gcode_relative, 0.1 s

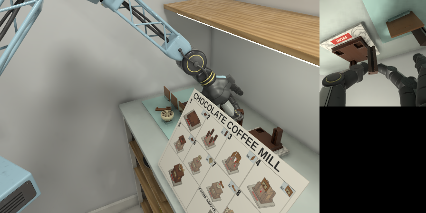R 764 -455 922, 37 -49 -79, 88 46 12, 16, tips 0 -21 176, 30 98 175, 0 19 178, -30 98 175. Base. Camera -17 -640 1438, 71 47 -52, 51 -85 -8

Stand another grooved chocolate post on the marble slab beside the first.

G91 G1 X3.5 Y-9.3 Z-0.6 A-0.3 B0.2 C2.6 S1.8
